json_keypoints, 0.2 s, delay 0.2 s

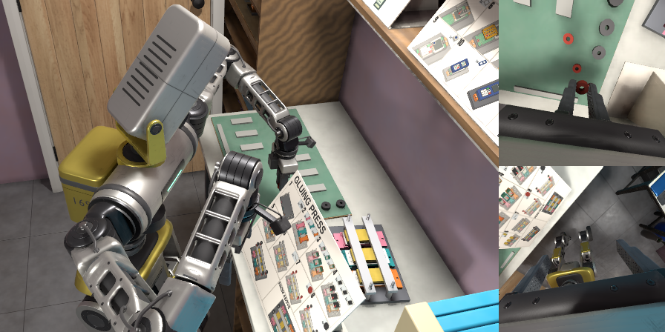R 307 -150 419, 0 0 -100, 0 -100 0, 110. L 275 390 116, 0 0 -100, 54 -84 0, 20. Base. Camera 492 -769 1211, -20 72 -66, 95 31 5
{"right": {"points": [306.6, -150.1, 539.0, 306.7, -85.2, 418.9, 306.7, -215.2, 419.0]}, "left": {"points": [274.8, 389.6, 236.4, 285.6, 372.8, 116.4, 264.2, 406.6, 116.4]}, "base": [0.0, 0.0, 0.000]}

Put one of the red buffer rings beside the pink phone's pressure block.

{"right": {"points": [307.0, -150.1, 538.9, 307.0, -85.1, 418.9, 307.0, -215.1, 418.9]}, "left": {"points": [377.3, 402.7, 240.3, 385.7, 389.7, 120.2, 368.8, 416.2, 120.3]}}
